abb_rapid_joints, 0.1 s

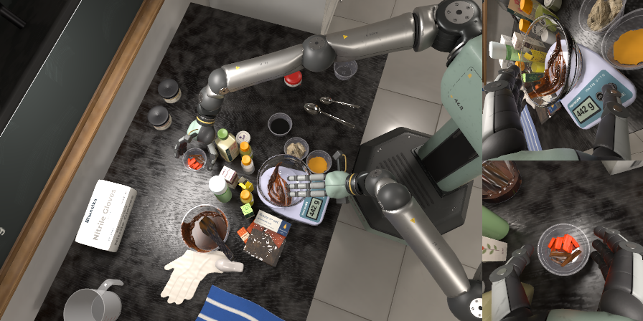R joints 81 24 -84 17 -50 24 141, 846 -321 39, 55 40 -73, 60 -80 2, 97, tips 0 -58 145, 23 56 147, 0 56 147, -23 56 147. L joints 75 28 -80 117 -58 -45 142, 559 -63 103, 60 -45 -66, -70 9 -71, 126, tips 0 76 145, 23 -74 147, 0 -74 147, -23 -74 147. Torso joints 596. Camera 765 155 1238, -4 -32 -95, -91 41 -9
T_ROB_R: MoveAbsJ [81.3,23.8,-84.2,17.0,-49.8,23.9,141.2], vmax, fine, tool0;
T_ROB_R: g_MoveTo 96.9;
T_ROB_R: Set_thumb [0.0,-58.2,145.4];
T_ROB_R: Set_index [23.0,56.4,146.8];
T_ROB_R: Set_middle [0.0,56.4,146.8];
T_ROB_R: Set_ring [-23.0,56.4,146.8];
T_ROB_L: MoveAbsJ [74.6,27.8,-80.1,117.4,-57.9,-45.4,141.8], vmax, fine, tool0;
T_ROB_L: g_MoveTo 126.1;
T_ROB_L: Set_thumb [0.0,75.7,144.9];
T_ROB_L: Set_index [23.0,-74.1,146.5];
T_ROB_L: Set_middle [0.0,-74.1,146.5];
T_ROB_L: Set_ring [-23.0,-74.1,146.5];
Set_torso [596.5];

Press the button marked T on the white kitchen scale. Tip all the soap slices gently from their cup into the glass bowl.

T_ROB_R: MoveAbsJ [81.2,24.1,-83.3,17.5,-50.1,23.2,140.8], vmax, fine, tool0;
T_ROB_R: Set_thumb [0.0,-57.8,145.4];
T_ROB_R: Set_index [23.0,57.1,146.8];
T_ROB_R: Set_middle [0.0,57.1,146.8];
T_ROB_R: Set_ring [-23.0,57.1,146.8];
T_ROB_L: MoveAbsJ [74.5,28.0,-80.1,117.5,-57.7,-45.5,141.7], vmax, fine, tool0;
